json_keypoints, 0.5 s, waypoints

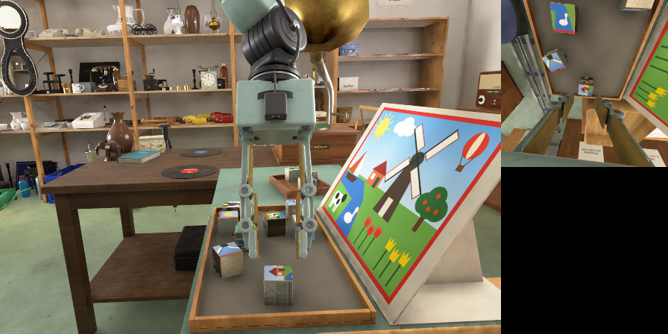R 806 -199 93, -4 -50 -86, 100 -9 0, 54. Camera 760 -625 307, 2 97 -24, 100 -3 -3
{"arm": {"points": [810.9, -139.2, 196.5, 768.8, -196.1, 92.7, 842.5, -202.6, 92.7]}}

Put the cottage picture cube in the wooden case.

{"arm": {"points": [811.2, -139.4, 163.9, 769.2, -196.4, 60.2, 842.9, -202.8, 60.2]}}
